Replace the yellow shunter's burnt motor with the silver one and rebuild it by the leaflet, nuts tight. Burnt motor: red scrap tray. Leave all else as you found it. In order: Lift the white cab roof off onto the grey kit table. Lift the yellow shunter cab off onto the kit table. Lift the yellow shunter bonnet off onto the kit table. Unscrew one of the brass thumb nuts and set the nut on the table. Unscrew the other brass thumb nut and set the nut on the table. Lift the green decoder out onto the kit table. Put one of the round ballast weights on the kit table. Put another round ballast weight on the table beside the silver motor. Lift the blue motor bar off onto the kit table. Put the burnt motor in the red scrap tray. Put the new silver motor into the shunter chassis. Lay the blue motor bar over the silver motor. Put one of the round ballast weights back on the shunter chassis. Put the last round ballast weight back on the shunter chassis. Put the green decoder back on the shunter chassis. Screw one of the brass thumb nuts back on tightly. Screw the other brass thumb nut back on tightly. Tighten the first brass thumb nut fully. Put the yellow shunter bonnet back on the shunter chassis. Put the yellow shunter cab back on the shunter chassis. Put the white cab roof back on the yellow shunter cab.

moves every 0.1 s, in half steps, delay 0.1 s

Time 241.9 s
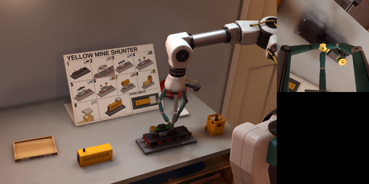C529 R543694545500600500421500439021t500483699i514508699m485508699e628609569

R499498496500340500500m497502500
R501498496502338499500
R499498496502336499500i501500500
R499498498500336500500
R499498498500336500500e503530510
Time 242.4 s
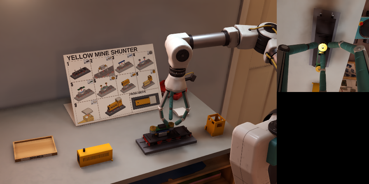C529 R543694545500600500516500401029t500479699i518511699m482510699e628615571

R499498498500336500500
R499498496500336500500
R499498496500336500500
R499498496500336500500e504524507
R501498497500338500500
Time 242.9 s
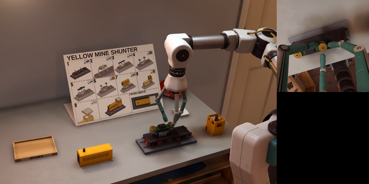C529 R543694545500600500596500471030t500479699i519511699m482510699e627621573

R499496498501338502500
R501498497500338500500
R499498498500336500500e502524506
R499498498500336500500
R499498496500336500500
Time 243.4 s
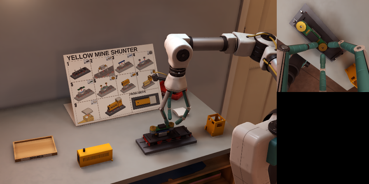C529 R543694545500600500569500573030t500479699i519511699m482510699e627625574

R499498496500336500500e501518504
R499498496500336500500
R499498496500336500500
R499498498500336500500
R499498498500336500500e503516503
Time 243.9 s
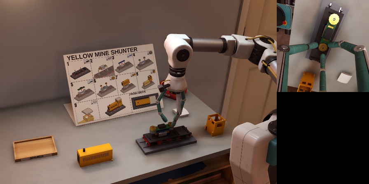C529 R543694545500600500465500594030t500479699i519511699m482510699e626629574

R499502498500336500500
R501504496500346500500
R499508496500386500500
R499510498
R499510498
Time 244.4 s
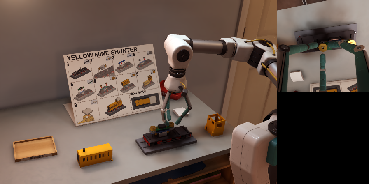C529 R543695545500600500401500516030t500479699i519511699m482510699e626632575

hold
hold
hold
hold
Rt500504500i496498500m504498500
hold
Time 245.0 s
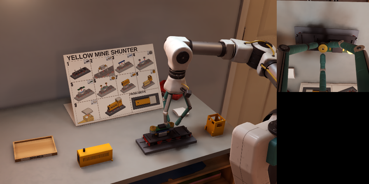C529 R543696545500600500400500504030t500479699i519511699m482510699e626633575

Rt500504500
Rt500504500i496498500m504498500
Rt500501500
Rt500502499i498498499m502499499
Rt500506498i493496497m507496497
Rt500510496i488493495m512493495
R499500496500524500500t500511497i486492495m513492495
R499500496500568500500t500510497
R499500496500610500500t500504499i493496498m507496498
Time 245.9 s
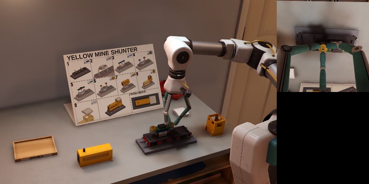C529 R543696545500600500400500506018t500485698i514508699m487508699e626633575

R499504498502636499500t500502499i494497498m506497498e506490500
R501504497500648500500t500504499i493496498m508496498
R501504497500652500500i492496497m509495497
R501504497500652500500t500506499i490495497m510495497e508488499
R501504497499652498500t500506498m511494496
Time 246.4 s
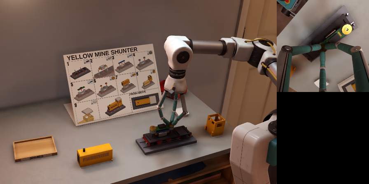C529 R543696545500600500438500579012t500488698i511506698m488506698e626631575

R501504497499652498500
R501504497499654498500
R501504497500654500500e506486498
R501504496500654500500
R501504496500652500500
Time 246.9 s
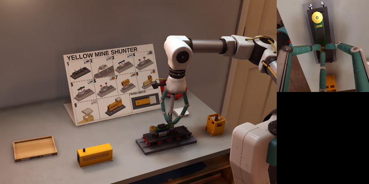C529 R543696546500600500536500593012t500488698i511506698m489506698e627628574

R501504496500652500500
R499504496500652500500e503484497
R499504496500654500500
R499504496500654500500
R499504496500654500500e503484497
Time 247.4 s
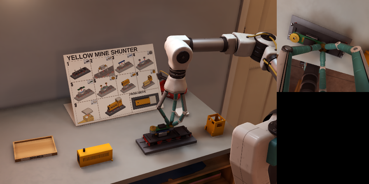C529 R543696546500600500599500517012t500489698i511506698m488506698e627624573

R499504496500652500500
R499504496500652500500
R499504496500652500500e507480496
R499504498500654500500
R499504498500654500500
